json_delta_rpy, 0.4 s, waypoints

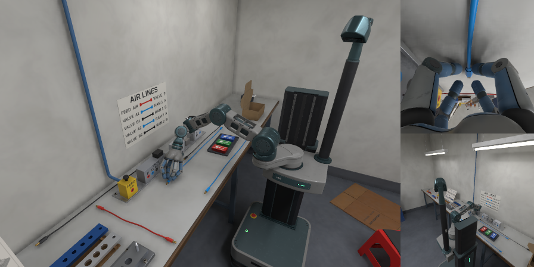R 398 -557 27, 59 7 -80, 48 77 42, 33, tips 0 -26 156, 25 0 157, 0 25 157, -25 0 157. Base. Camera 1150 93 822, -76 -45 -47, -51 86 -1

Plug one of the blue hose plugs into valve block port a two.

{"arm": {"position": {"x": -0.3, "y": -0.2, "z": 5.4}, "rotation": {"roll": 0.1, "pitch": 0.0, "yaw": -0.1}, "thumb": {"thumb_x": 0.0, "thumb_y": 0.3, "thumb_z": 0.9}, "index": {"index_x": 1.1, "index_y": 0.0, "index_z": 0.3}, "middle": {"middle_x": 0.0, "middle_y": 1.0, "middle_z": 0.1}, "ring": {"ring_x": -1.4, "ring_y": 0.0, "ring_z": 0.1}}}
